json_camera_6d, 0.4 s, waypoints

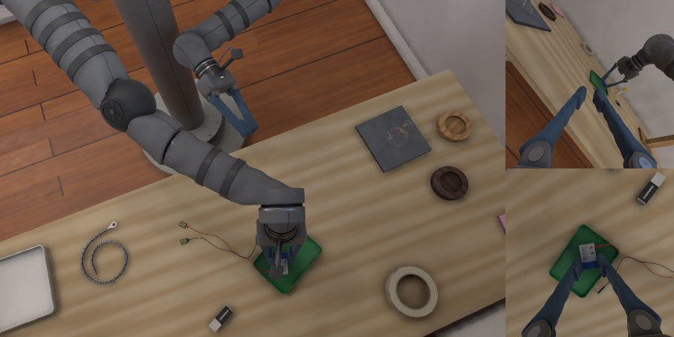R 66 208 847, 6 57 82, -100 6 3, 29. L -11 -100 892, 57 82 -3, -54 35 -77, 15. Camera 914, -2 -32 -95
{"right": {"position": [0.066, 0.208, 0.847], "rotation": [0.029, 0.821, -0.571, -0.998, 0.056, 0.030], "gripper": 0.029}, "left": {"position": [-0.011, -0.100, 0.892], "rotation": [0.618, -0.454, -0.642, -0.537, 0.353, -0.766], "gripper": 0.015}}

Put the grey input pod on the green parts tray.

{"right": {"position": [0.067, 0.214, 0.865], "rotation": [0.017, 0.821, -0.571, -0.998, 0.047, 0.038], "gripper": 0.001}, "left": {"position": [-0.011, -0.100, 0.892], "rotation": [0.618, -0.453, -0.642, -0.537, 0.353, -0.766], "gripper": 0.015}}
